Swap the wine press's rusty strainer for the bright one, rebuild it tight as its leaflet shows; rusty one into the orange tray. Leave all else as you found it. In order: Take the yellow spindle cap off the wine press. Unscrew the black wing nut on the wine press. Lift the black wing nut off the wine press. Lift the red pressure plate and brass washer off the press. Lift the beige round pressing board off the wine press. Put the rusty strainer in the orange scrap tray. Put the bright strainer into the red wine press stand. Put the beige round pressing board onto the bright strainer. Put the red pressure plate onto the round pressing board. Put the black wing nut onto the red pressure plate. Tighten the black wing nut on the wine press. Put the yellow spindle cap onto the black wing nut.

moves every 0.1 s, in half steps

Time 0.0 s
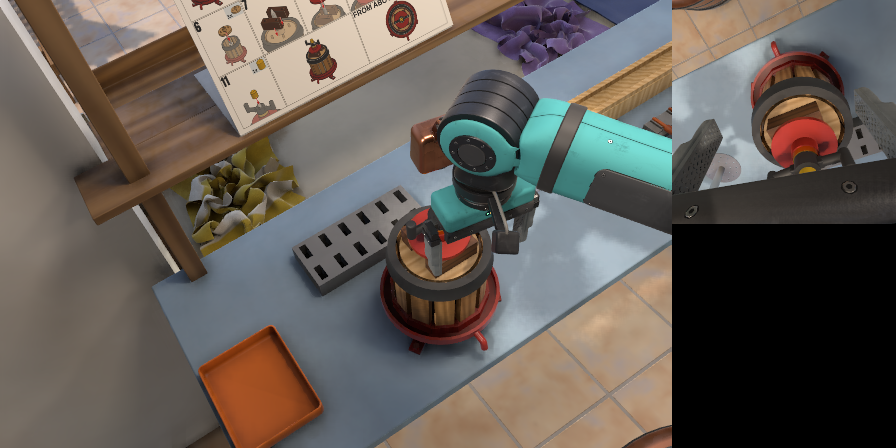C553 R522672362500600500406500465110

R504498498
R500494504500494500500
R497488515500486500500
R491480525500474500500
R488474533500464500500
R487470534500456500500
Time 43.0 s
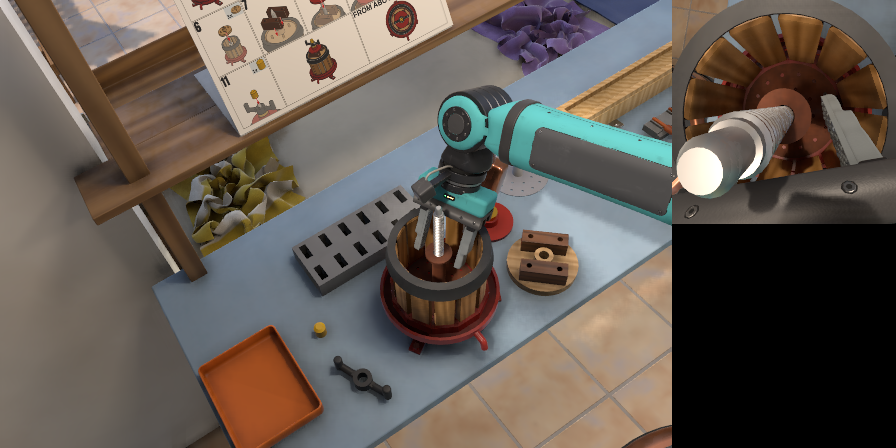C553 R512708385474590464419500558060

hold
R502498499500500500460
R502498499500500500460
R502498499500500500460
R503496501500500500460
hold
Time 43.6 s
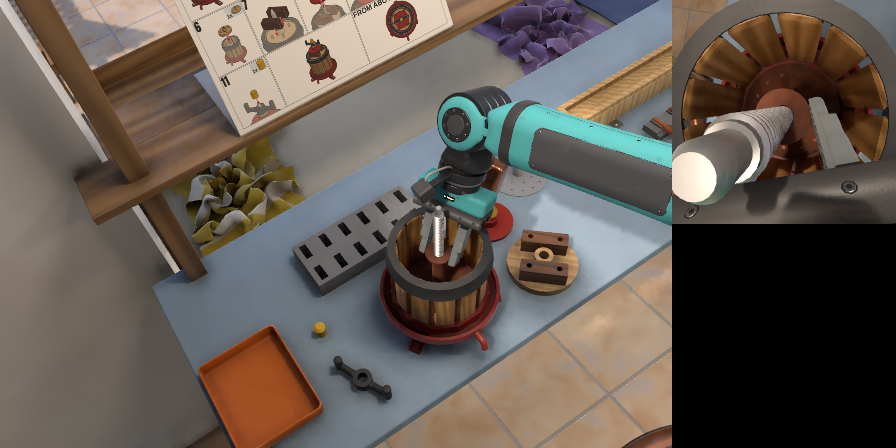C553 R512708385474590464419500558041

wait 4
R504496498
hold
hold
R504482498
R502462499
R502430499
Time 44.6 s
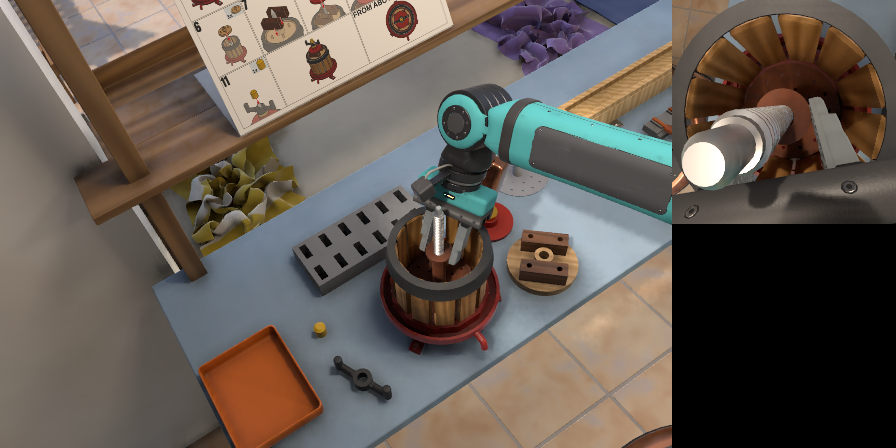C553 R512708386474590464419500558041

R502404499
R504384498
R504376498
R504374498
R502374499
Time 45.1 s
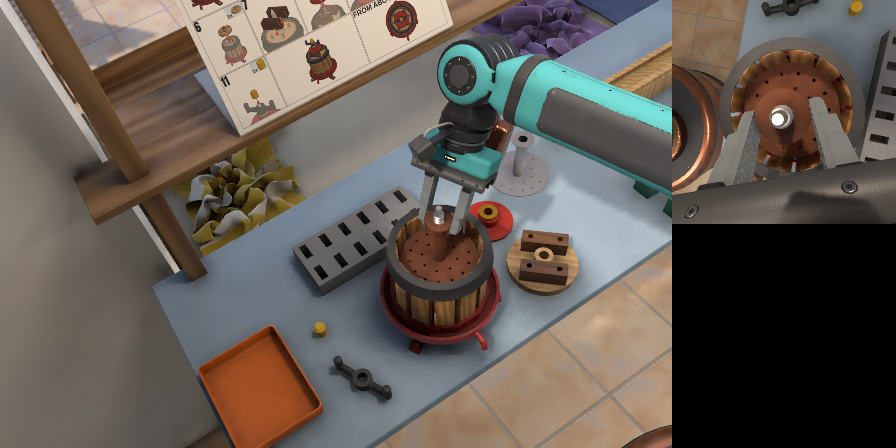C553 R512684386475590464419500558041

R502374499
R502374499
R502376499
R502376499
R495372496
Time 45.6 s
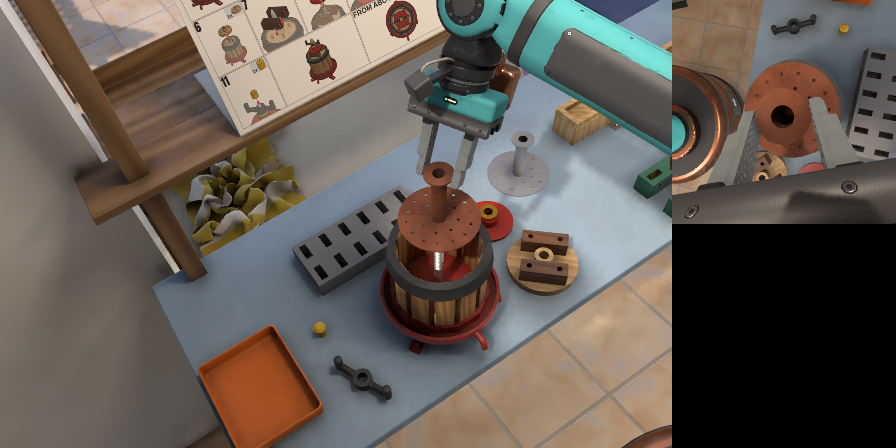C553 R512658386475590464419500558041

R485370490
R473386483
R458412477
R435450467
R413482456
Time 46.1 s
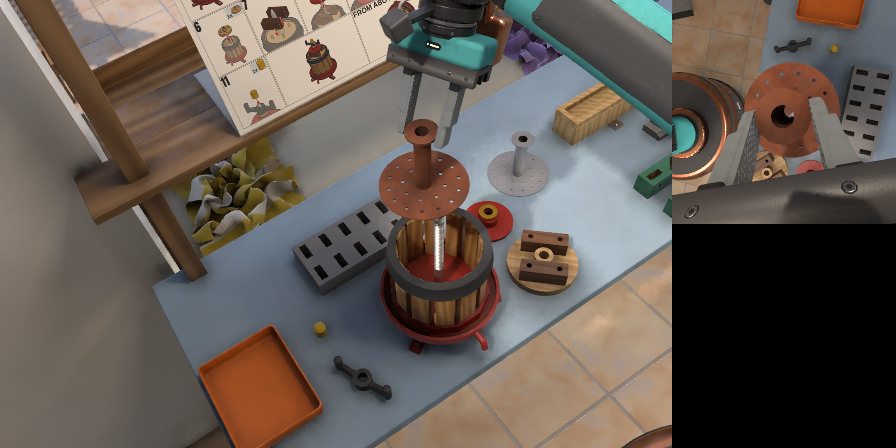C553 R505637382475590464419500558041

R392510446
R386526443
R385538441
R386548443
R389558444
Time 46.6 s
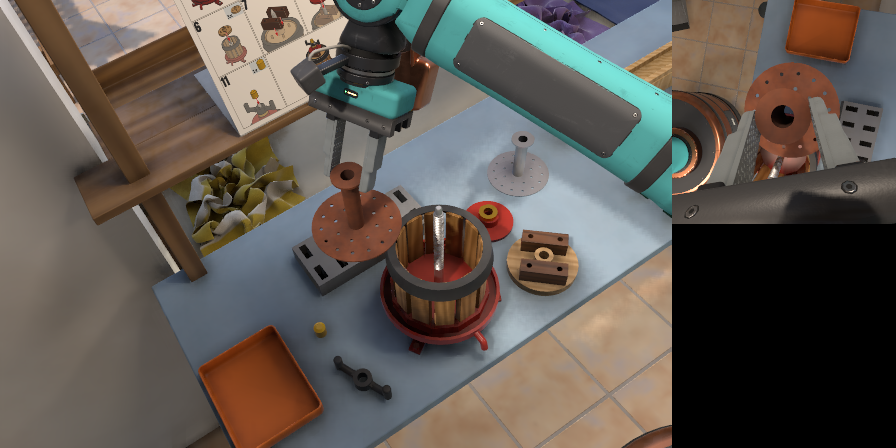C553 R481643371475590464419500558041

R391566445
R395574447
R399580450
R405588453
R410592455
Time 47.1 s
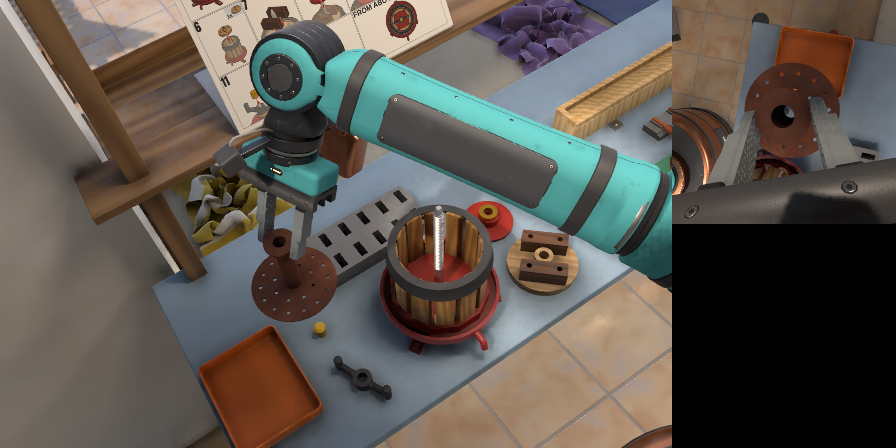C553 R458659359475590464418500558041

R417600458
R420604461
R427612464
R435616467
R446620470
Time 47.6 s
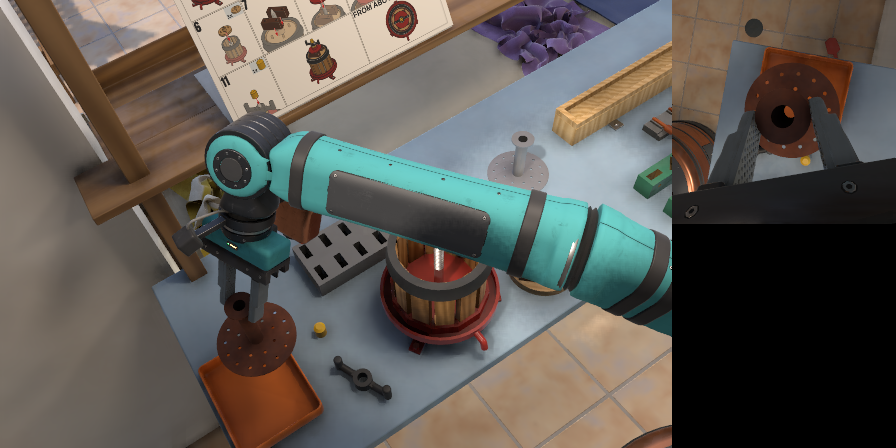C553 R440682351474590464418500558041

R456622476
R469612485
R481596490
R493568495
R499544498
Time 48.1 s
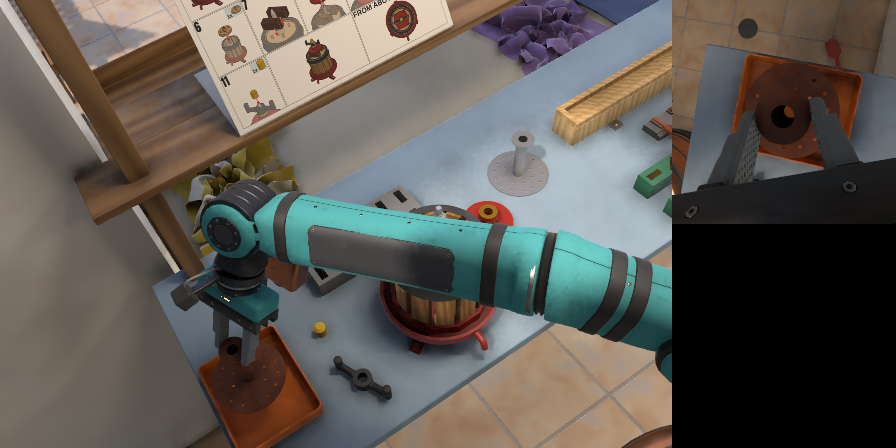C553 R433706347474590464419500558041

R504522500
hold
hold
hold
hold
R504504500
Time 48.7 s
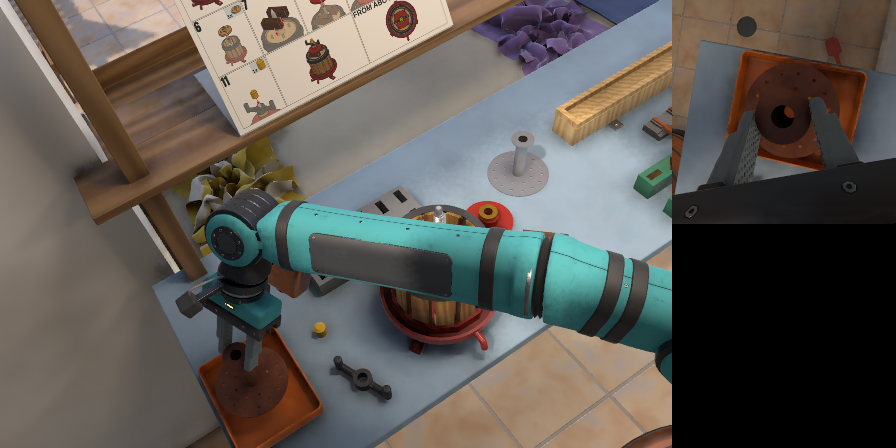C553 R433709347474590464419500558041

R505516502
R505538502
R505554502
R503558501
R504550500
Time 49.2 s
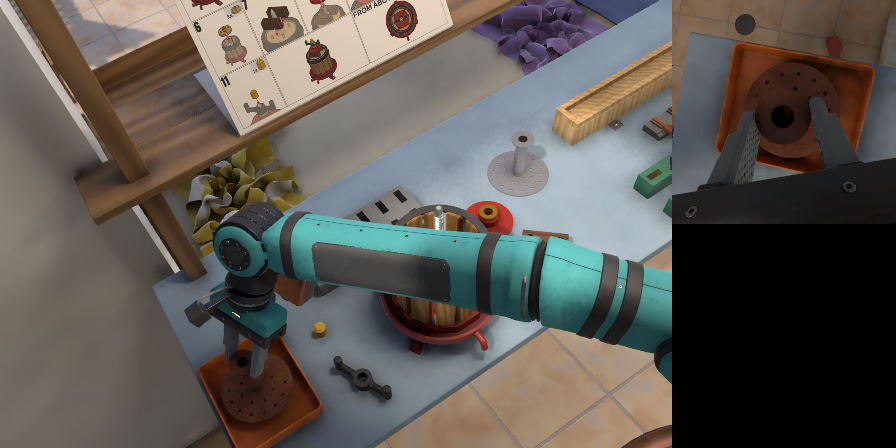C553 R433718348474590464418500558041

R502530499
R504516498
hold
R504500498500500500519
R502498499
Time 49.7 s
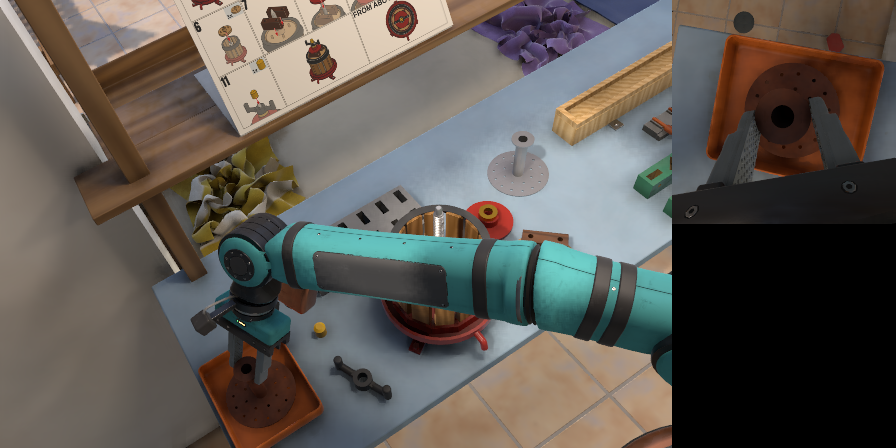C553 R433723348474590464419500558042

hold
hold
hold
hold
R504482498
R504464500
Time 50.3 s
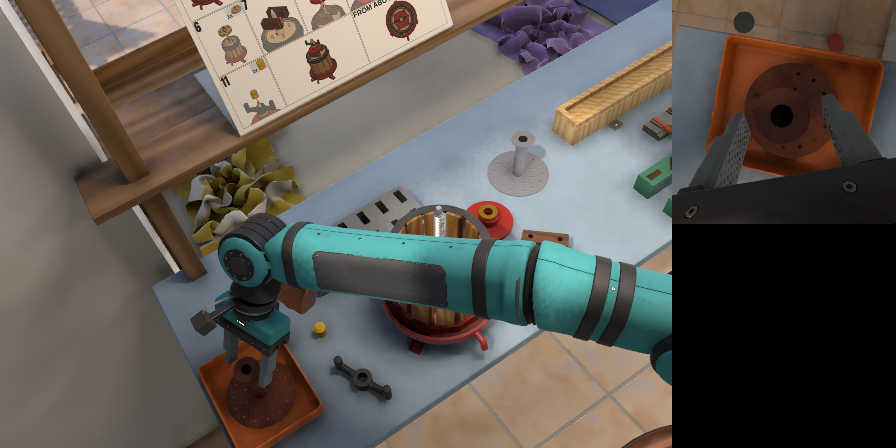C553 R433723348475590464419500558060

R513432507
R522408516500502500503
R543396534
R562396549502504499500
R582408565502506499500
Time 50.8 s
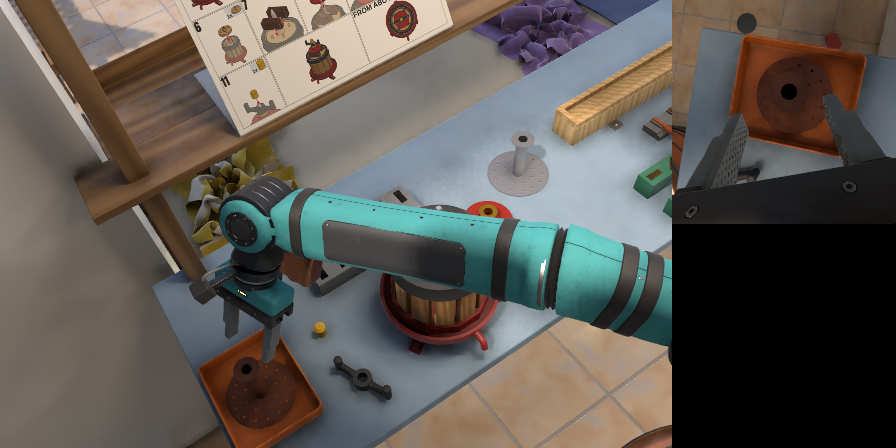C553 R439706353474590464419500559063

R591418574
R597434580500506500500
R601446582500506500500
R605462587500508500500
R608474588500508500500
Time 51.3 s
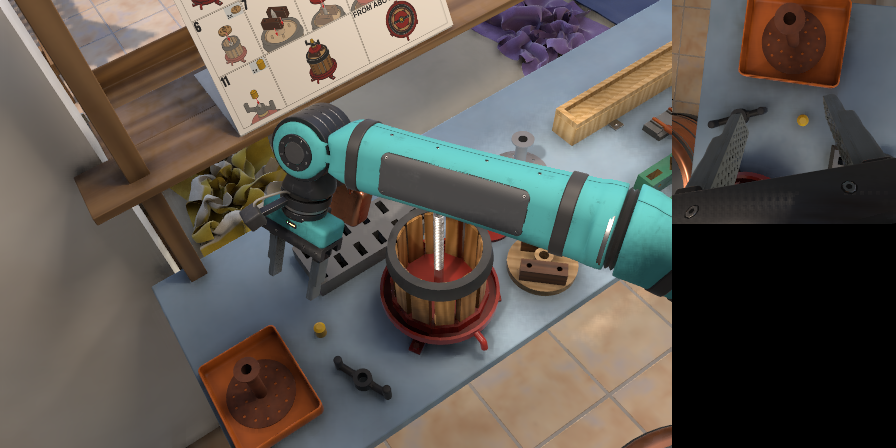C553 R459692370472590466422500563063

R610488588500508500500
R610496588502508499500
R611500590502508499500
R611502590502508499500
R610504591502508499500
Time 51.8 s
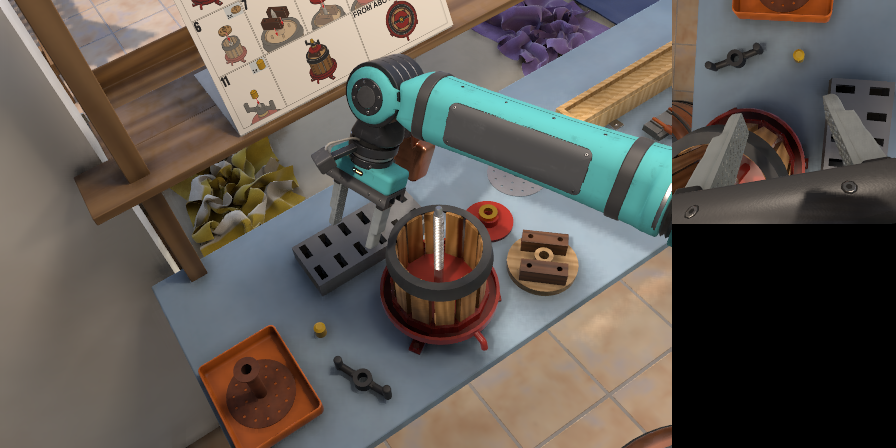C553 R482691389470590468426500568063

R610504591502508499500
R610506588502508499500
R611508590501508497500
R610508588502508499500
R610508591500508500500
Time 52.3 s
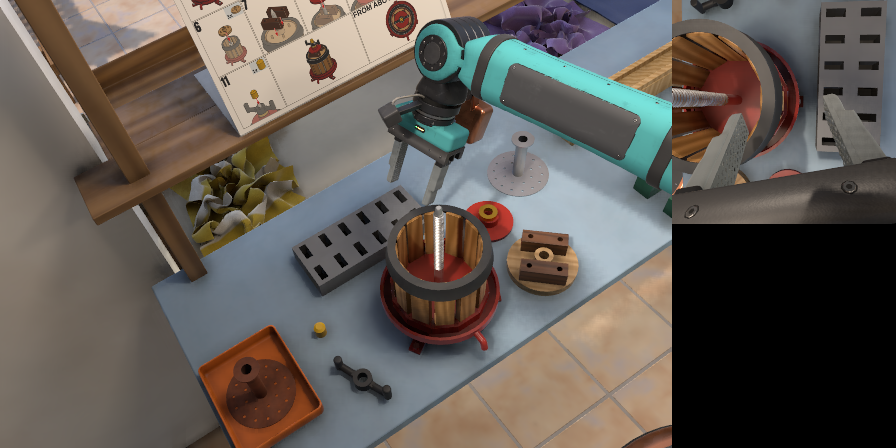C553 R505693409469590470430500572063

R609510589500508500500
R610512591500508500500
R609514589502508499500
R609514589502508499500
R609516589502508499500
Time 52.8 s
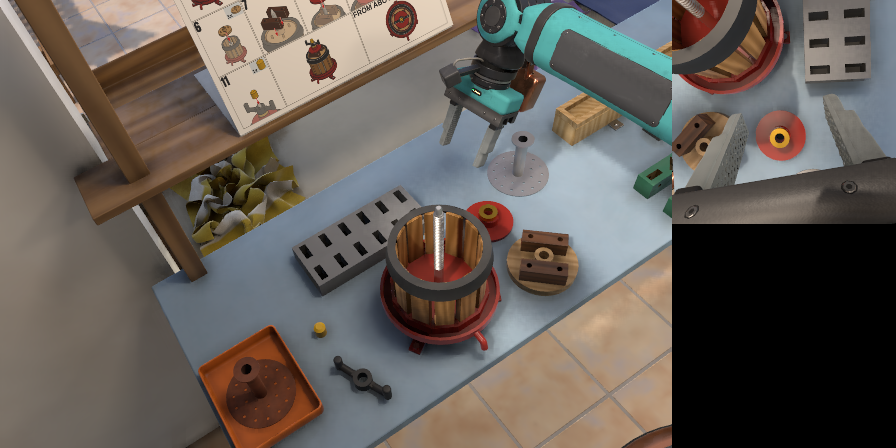C553 R527695428466590471435500576063

R609518589
R609520589499506498500
R609522589499506498500
R606526589500508500500
R601530584
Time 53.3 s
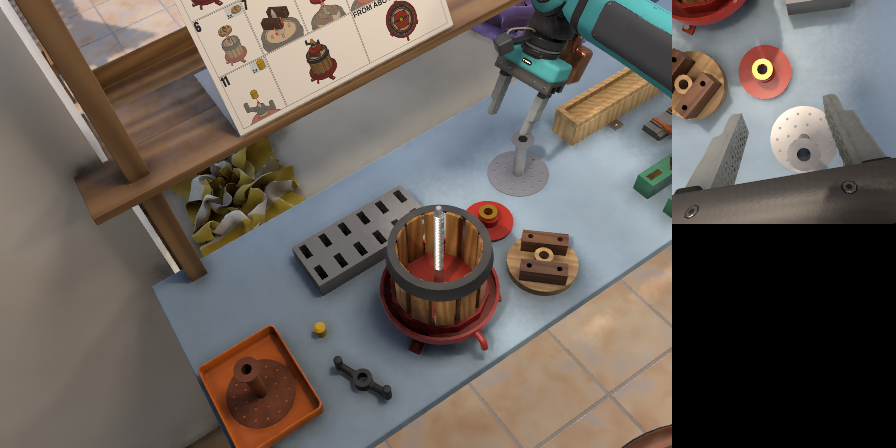C553 R550700448465590473439500579063

R589532573502504499500
R572534559501504497500
R548528540
R530524523
R512514510500500500500
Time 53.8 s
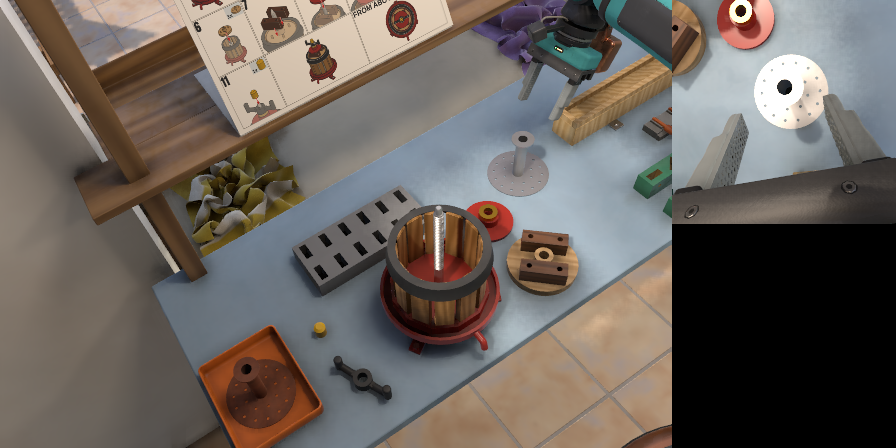C553 R564706460465590474441500581063

hold
hold
R501498497
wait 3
R499498498
R498500496
hold
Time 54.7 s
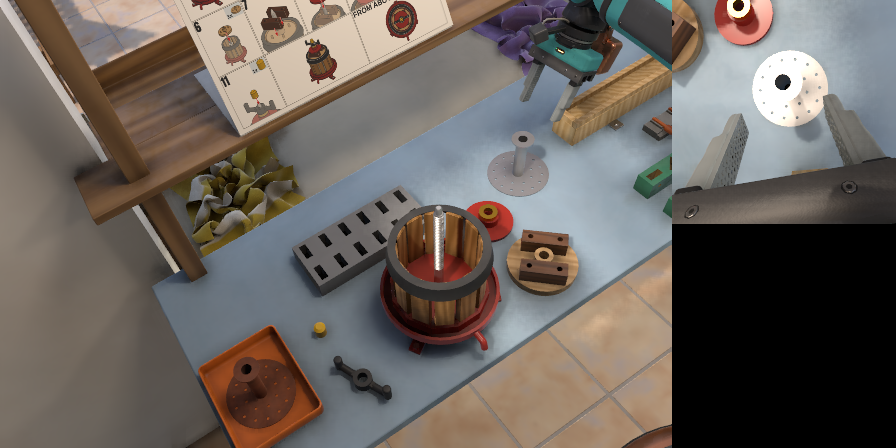C553 R565708460465590474441500581063

hold
hold
R495506496
R491518491
R483540484
R475558479
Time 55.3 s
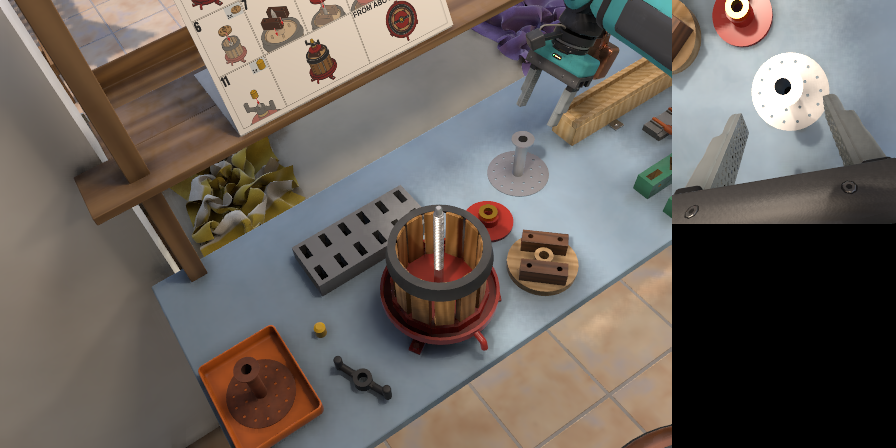C553 R563711459465590474441500581063

R473564478
R475560479
R483544484
R489528488
R494514494
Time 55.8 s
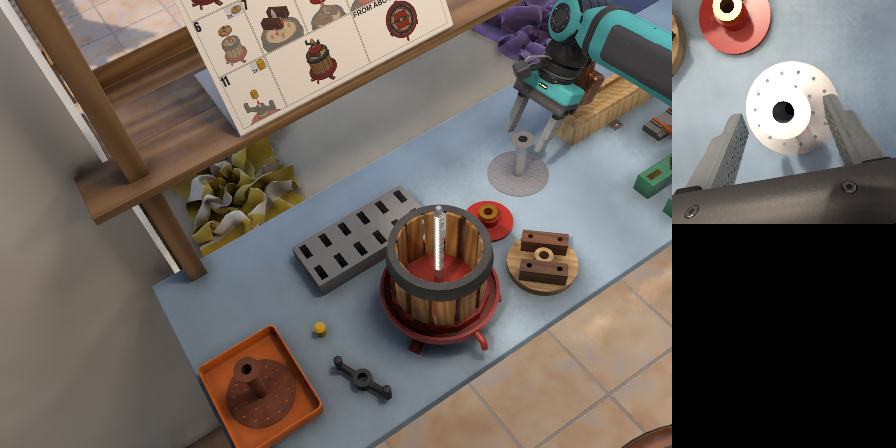C553 R559723456465590474441500581063

hold
hold
R499498498500500500460
R499498498500500500460
R499498498500500500460
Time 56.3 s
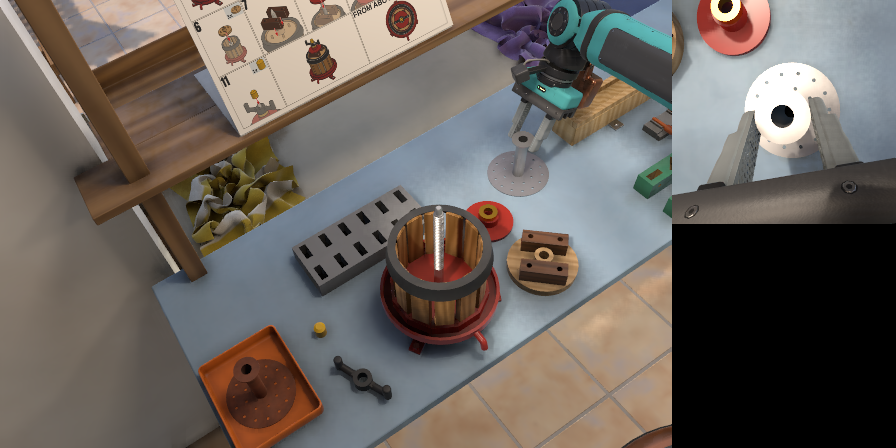C553 R558724455465590474441500581041

R501498497500500500490
R501498497500500500490
R501498497500500500490
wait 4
R499484498
R499464498
R497430495502498499500
R496400488503496501500
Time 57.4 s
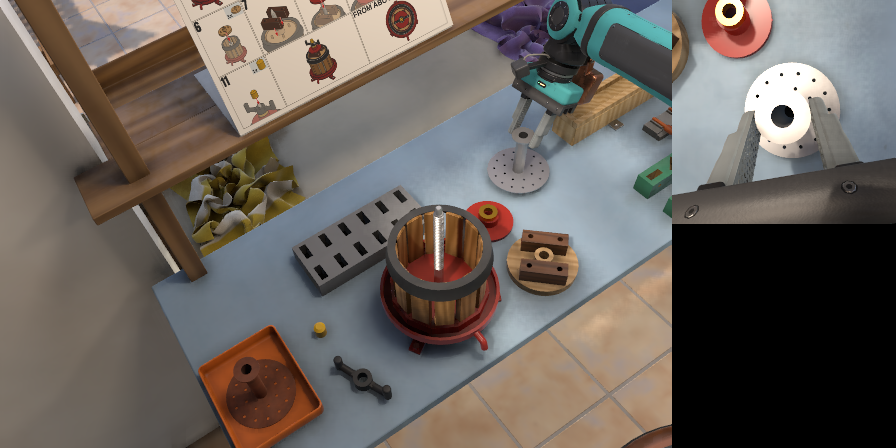C553 R558720455465590473441501580041

R488376477503494501500
R480366467501492502500
R472364456500490500500
R468368449500490500500
R462376441500488500500
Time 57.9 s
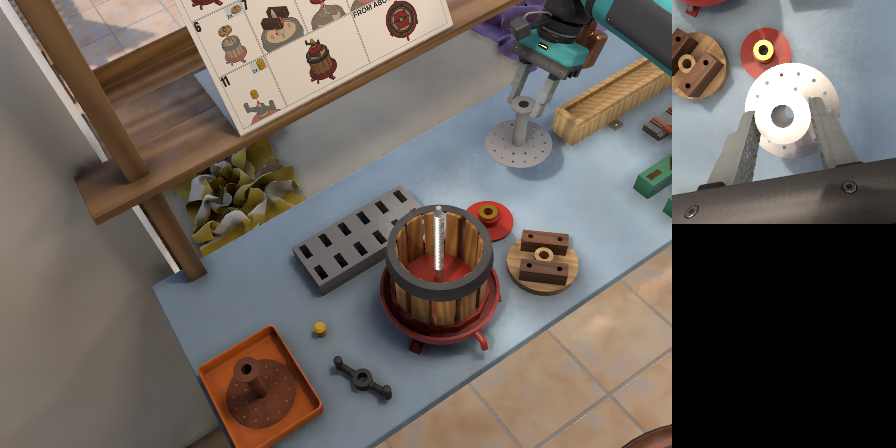C553 R554693449467590473436500577041

R456380435500488500500
R452386426498488501500
R449388421498488501500
R446396415499488503500
R442400413501488502500
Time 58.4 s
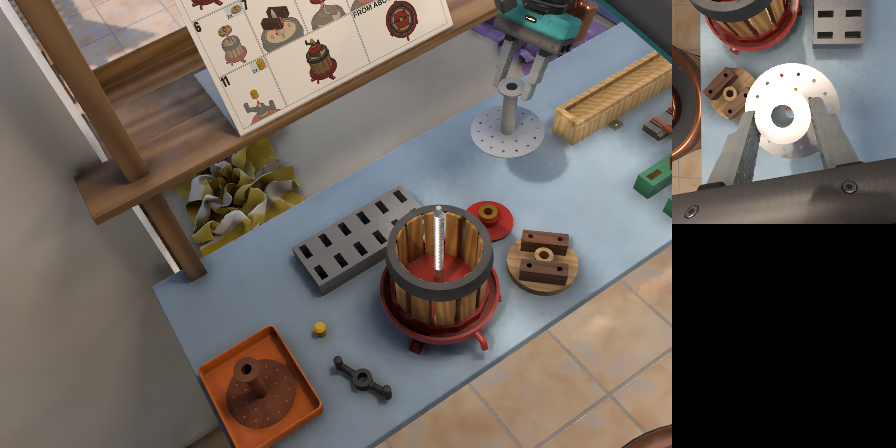C553 R544669433470590469430500571041

R440408408501488502500
R438412404498488501500
R435422399498488501500
R431430396498488501500
R428440391499488503500
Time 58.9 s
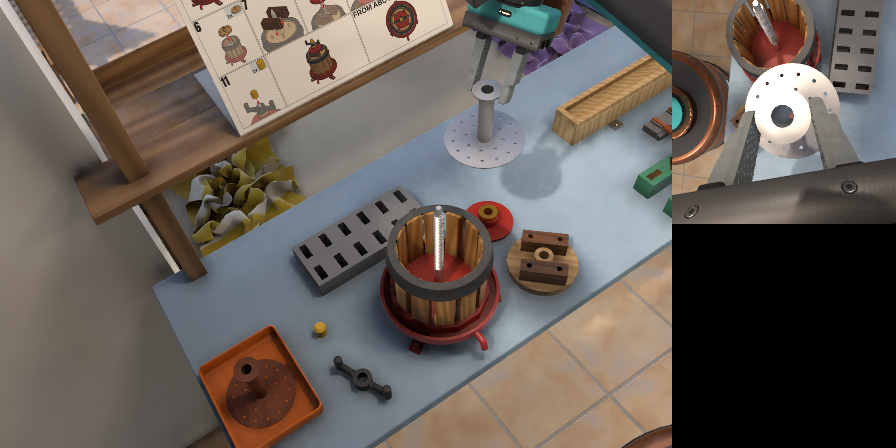C553 R532653415472590467424500565041

R428448391499490503500
R429464393499490503500
R433480400498492501500
R443506415498494501500
R458526434498496501500
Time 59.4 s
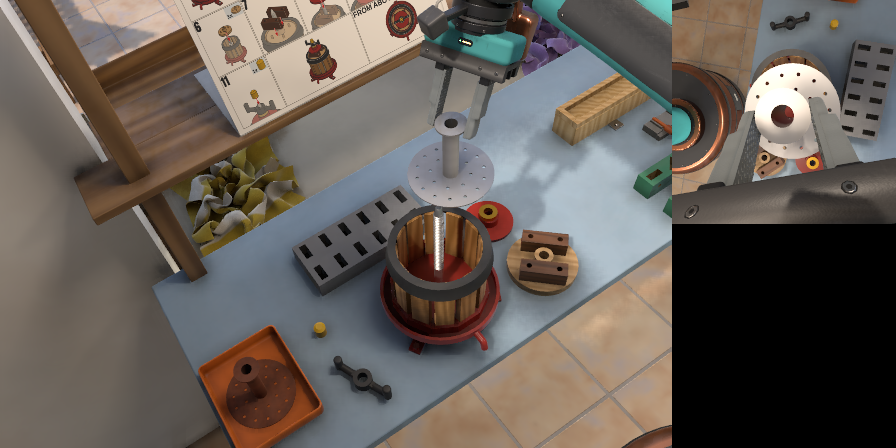C553 R515646391474590465419500559041

R476536459
R489530479500498500500
R498518492
hold
hold
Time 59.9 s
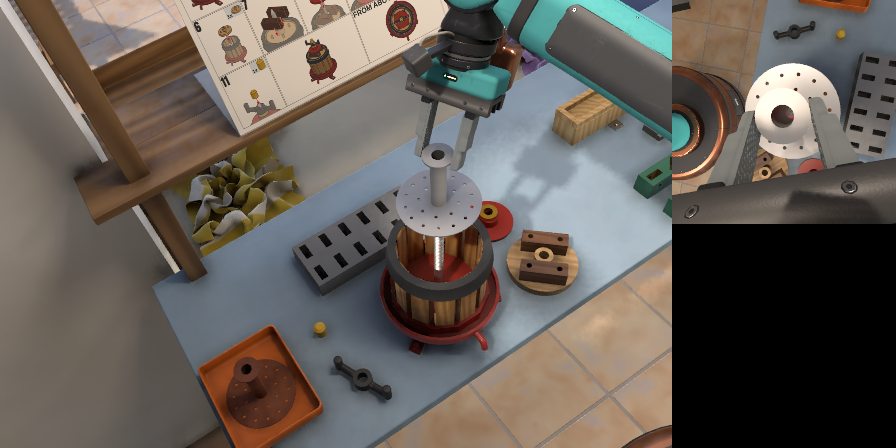C553 R512652386475590464418500558041

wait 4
R504496500
hold
hold
R504506498498500501500
R504516498496500502500
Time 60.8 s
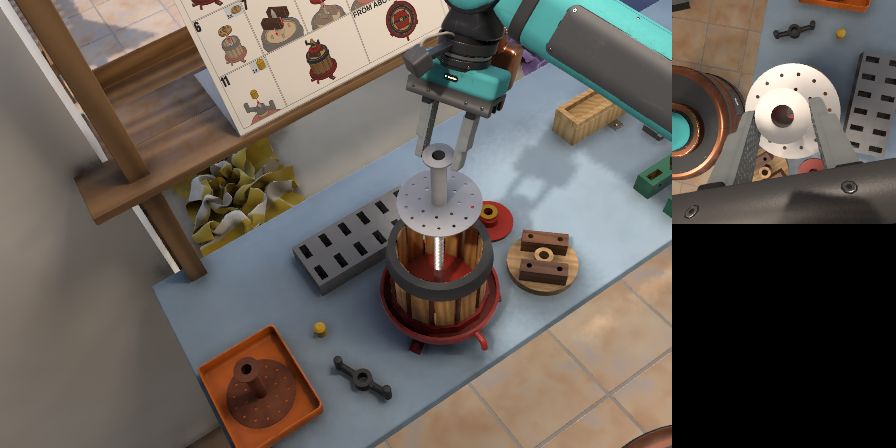C553 R512652386475590464418500558041

R504528498
R504534498
R504542498
R504550498
R504570498
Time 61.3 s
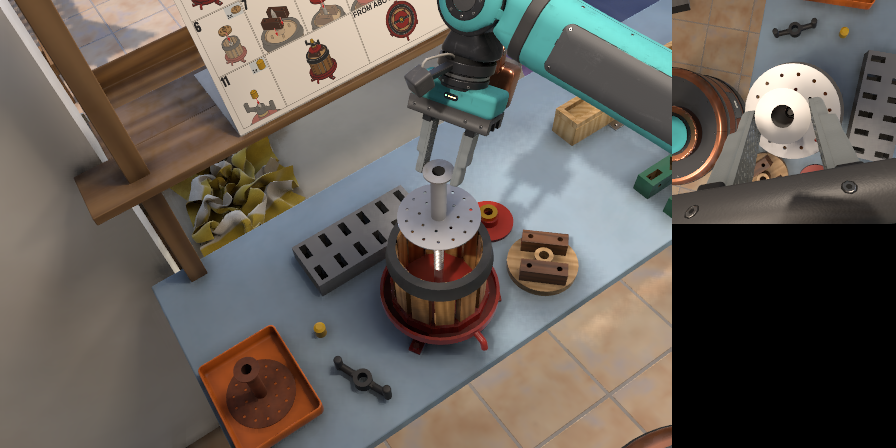C553 R512661386474589463418501558041

R504588498
R504600498
R502604499
R503606501
R503606501
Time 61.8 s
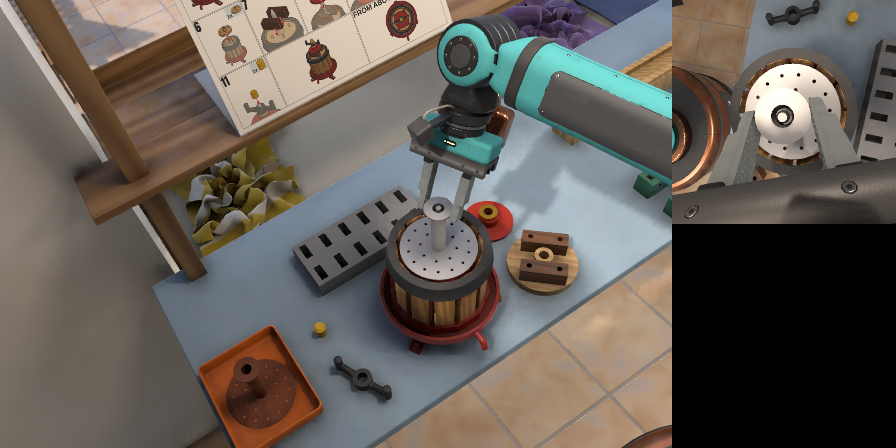C553 R511682385474589463418501558041

R504606500
R504602498
R504592498
R504576498
R504552498
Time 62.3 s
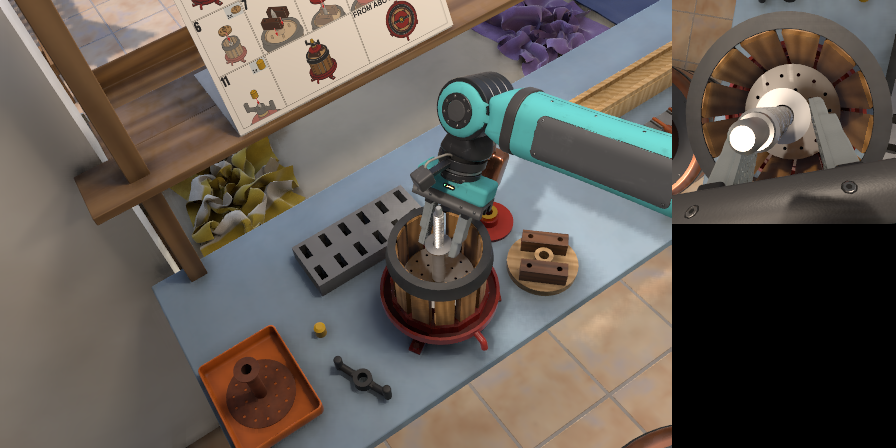C553 R512702385474589463418501558041

R504530498
R502512499
R502504499501500502523
hold
hold
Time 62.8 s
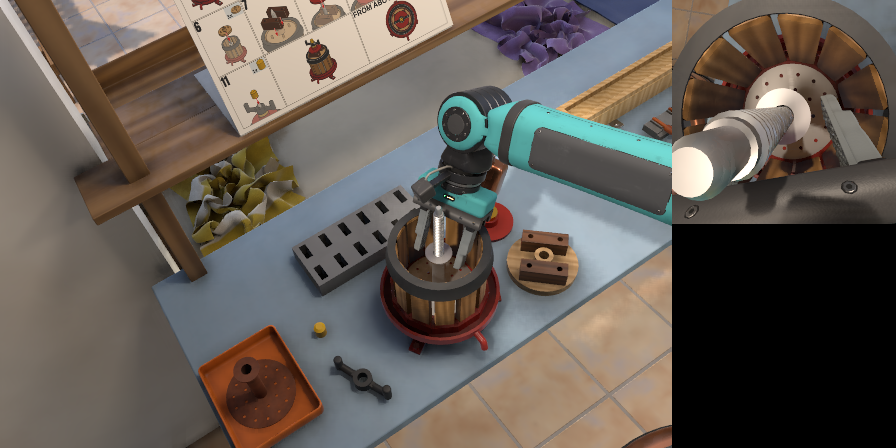C553 R512708385474589463418500558060

R503498501500500500500
hold
hold
R504496498
hold
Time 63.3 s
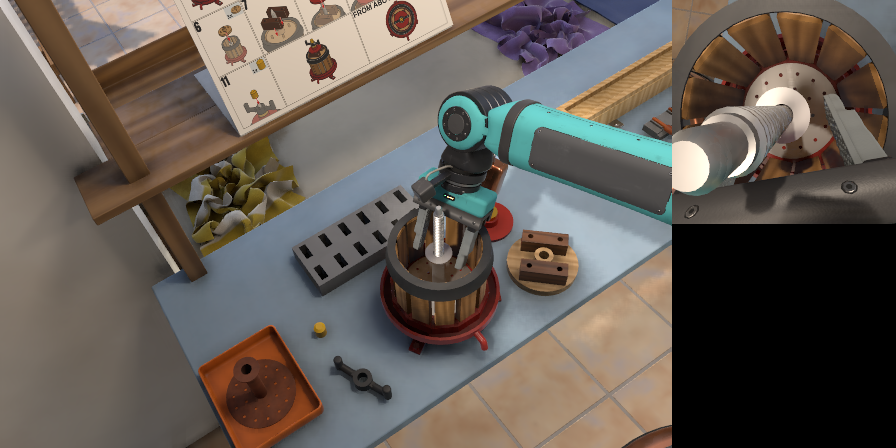C553 R512709386474589463418500558064

hold
hold
R502486499
R502468499
R502436499
R504408498
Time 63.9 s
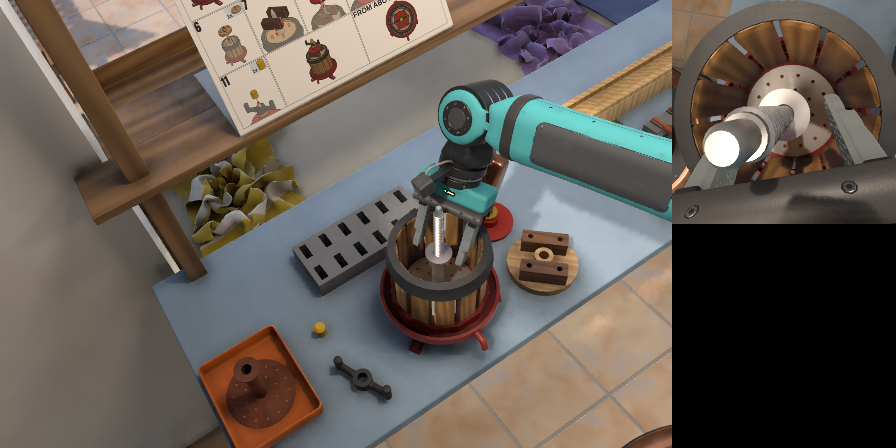C553 R512704386474589463418500558064

R502382499
R504370498
R504364498500498500500
R509368500502498499500
R525390505504496498500
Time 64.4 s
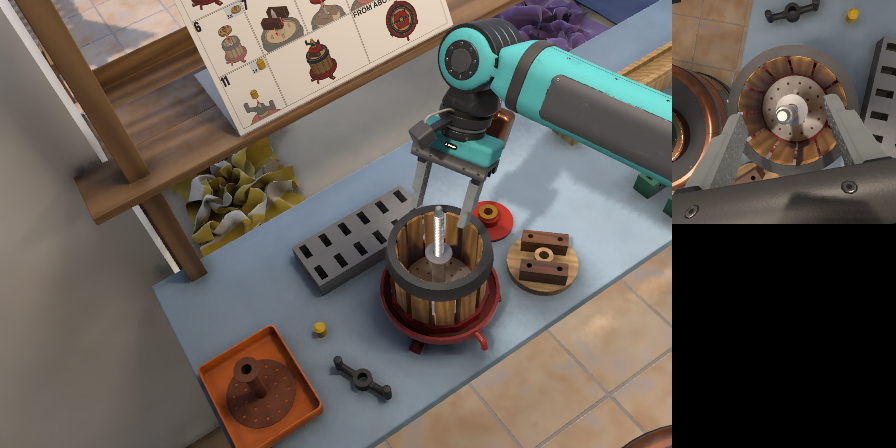C553 R512678386474590464418500558064

R547420511508494498486
R578464519512490496500
R604500526516488496500
R621532531520484494500
R622554533521482493500
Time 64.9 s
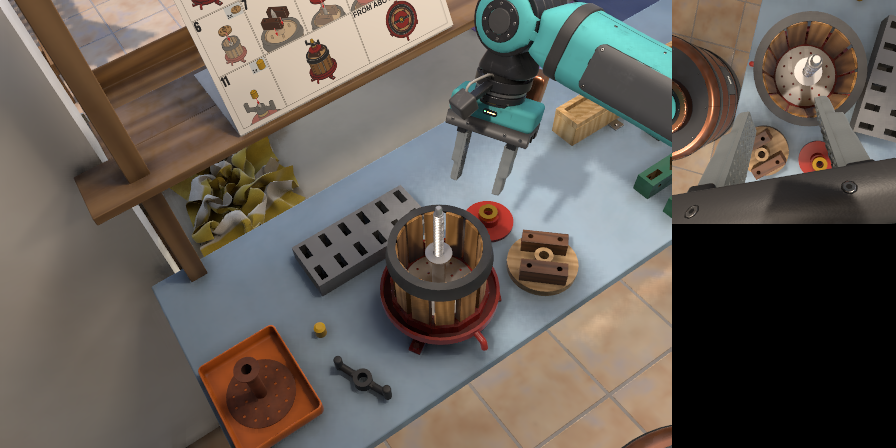C553 R528671390479593470414497552050

R616570531522482490500
R609584530524482490500
R601594528526480489500
R592602524525480487500
R579612521523480488500
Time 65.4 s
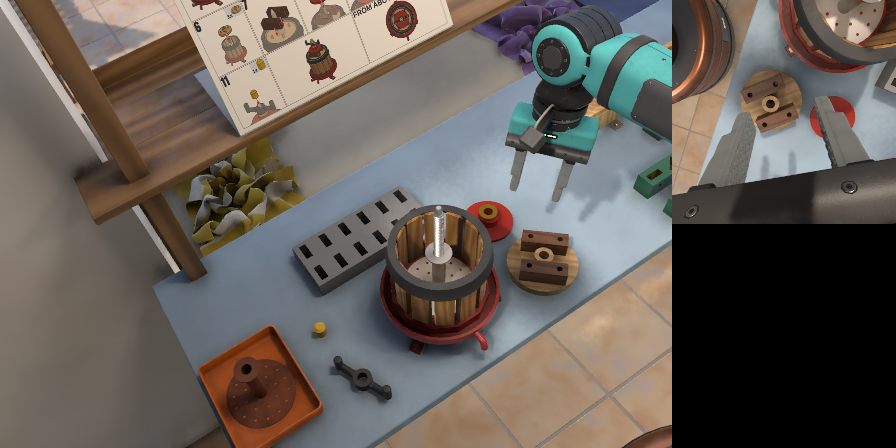C553 R550689397488598484408495538050

R564620518520482487500
R543626513521482489500
R525624509518484488500
R511612503516486492500
R505592502512490493500
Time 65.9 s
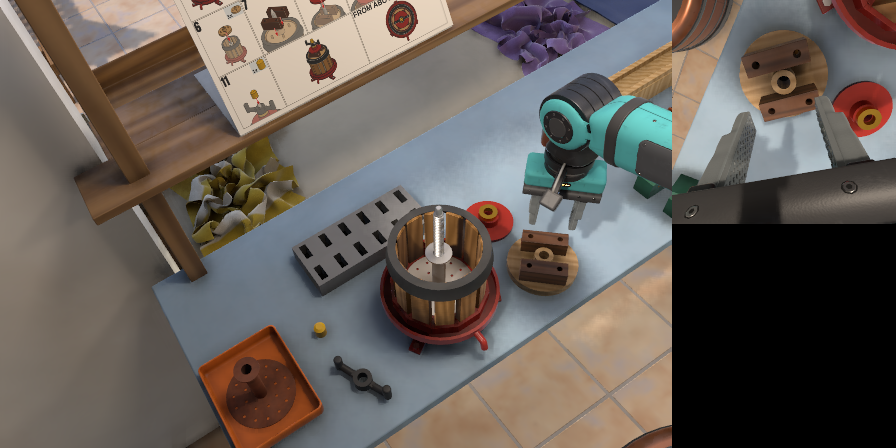C553 R559714400498600496404499526050

R503566501509492495500
R502542499
R502522499
hold
hold
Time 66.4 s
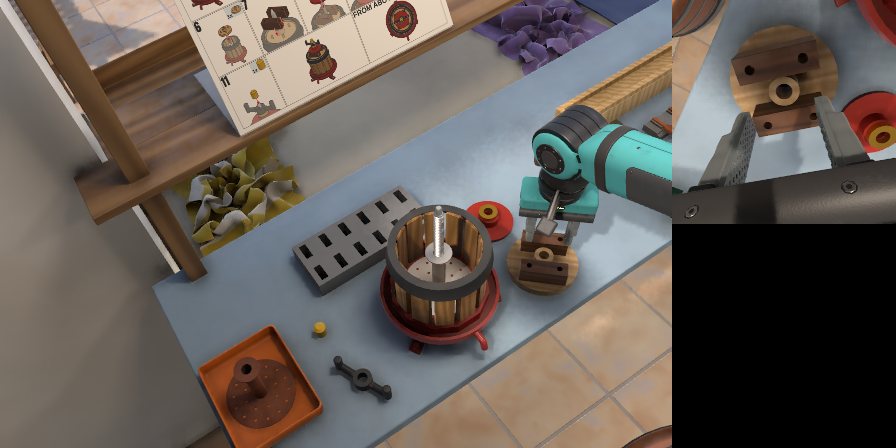C553 R559724400500600500403500523050

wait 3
R501498497
hold
hold
R499512498
R499528498
R499554498
R502568499
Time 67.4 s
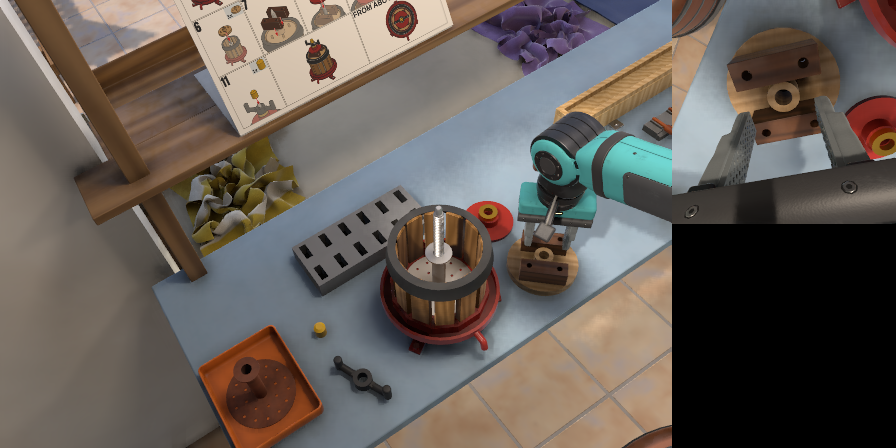C553 R559728400500600500403500523050

R502562499
R502546499
R501522497
hold
hold
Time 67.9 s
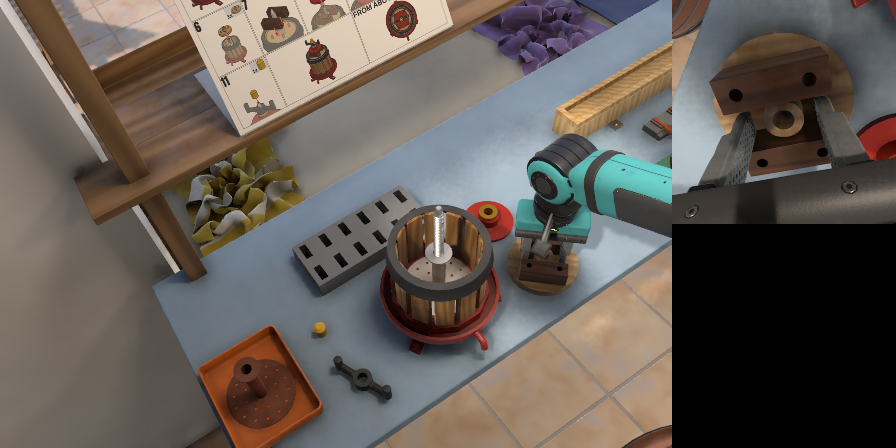C553 R559738400500600500403500523050

R502496499500500500460
R502498499500500500460
R502498499500500500460
R502498499500500500468
hold
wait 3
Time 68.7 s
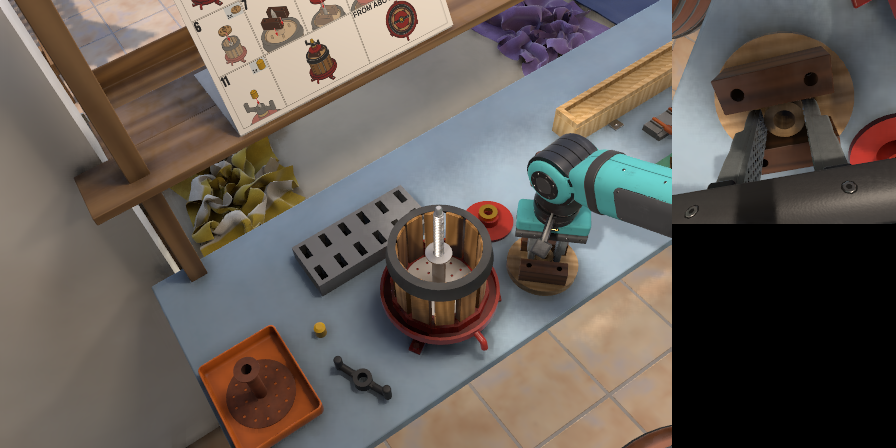C553 R559738400500600500403500523031

R500484500
R499466498500498500500
R499432498500492500500
R495402496500486500500
R491374496500480500500
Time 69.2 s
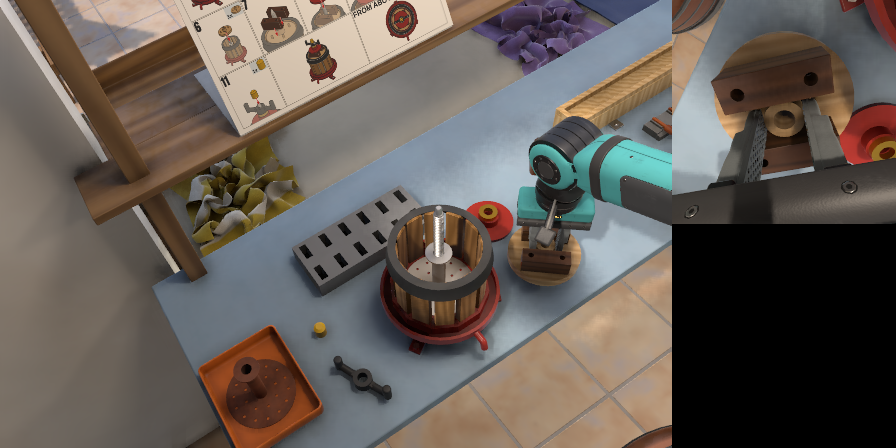C553 R558727400500600500402500518031

R483364493500476500500
R477360492500472500500
R469360489500470500500
R464362487501468502500
R458364486500466500500
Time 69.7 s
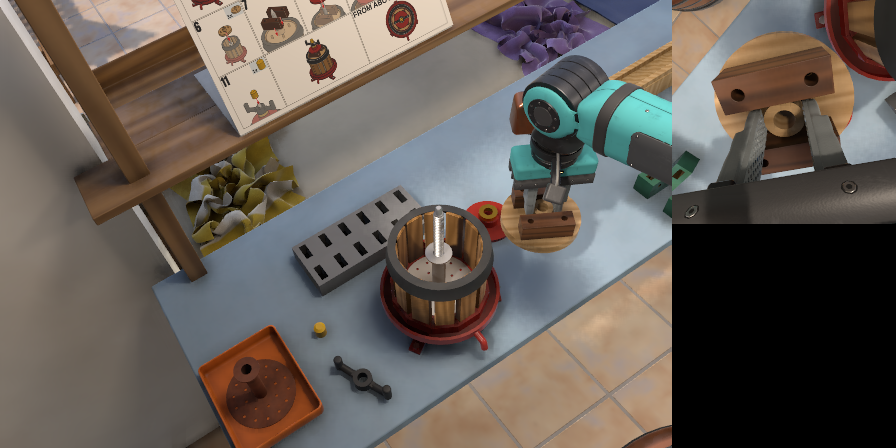C553 R552698398500600500400500497031

R451368485500464500500
R445370482500464500500
R437374479498466501500
R430378476498466501500
R419388475498466501500
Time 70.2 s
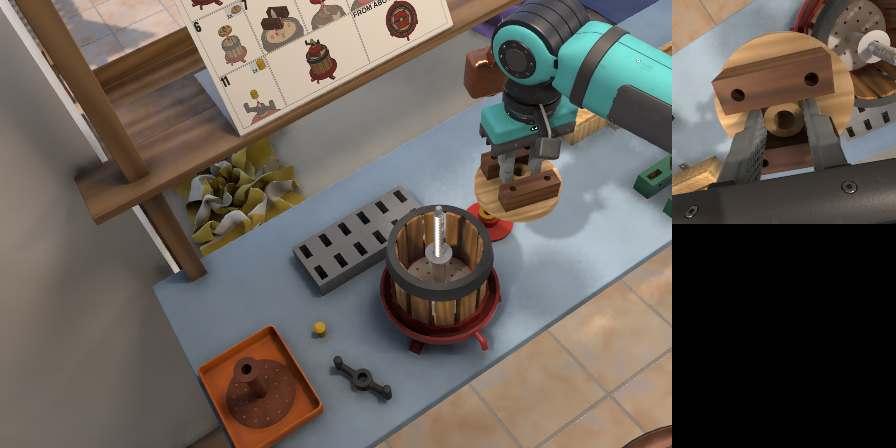C553 R539671394500600500404500471031

R408402472500468500500
R395432468500470500500
R388462464501474502500
R396500467499478503500
R415522473499482503500
